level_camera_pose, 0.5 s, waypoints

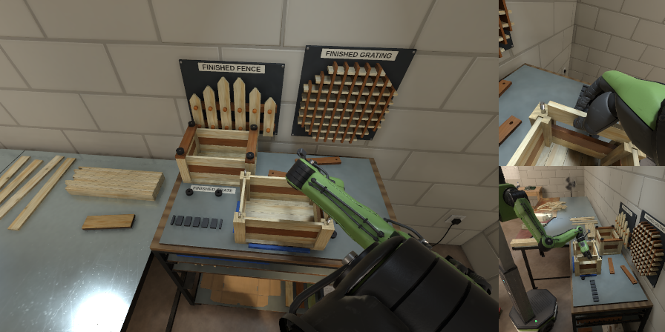R 259 649 487, 7 93 37, 99 -3 -12, 5, tips 15 36 124, 24 56 125, 6 56 125, -10 43 56. Base. Head -35 47. Camera 1687, 0 73 68, 100 0 0
R565662372507593537599497488005t500500500i500500500m500500500r500500500 B500500500 E500500

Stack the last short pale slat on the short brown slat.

R564666372508592538599497488000t502511496i499493497m499494497r500499500
